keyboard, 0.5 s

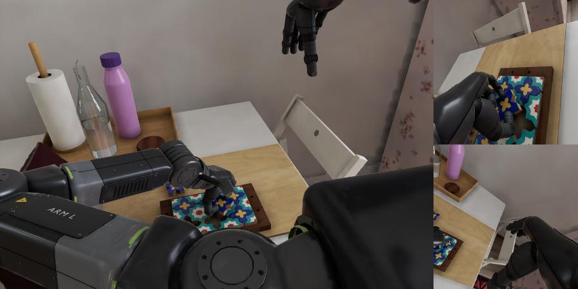R 139 212 570, 0 100 0, -15 0 99, 96, tips 15 -12 123, 21 106 124, 4 106 125, -13 107 122, -28 104 102. L -24 567 556, 0 100 0, -58 0 -81, 17, tips 17 -25 107, 17 -68 108, 6 -44 64, -10 -43 57, -22 -42 52. Base. Camera 621, -3 57 82, 100 6 0

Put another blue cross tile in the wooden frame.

L> a12 f7 s18 q3 x3 thumb 0 2 1 index 0 -2 1 middle 0 0 2 ring 0 1 2 little 1 1 2
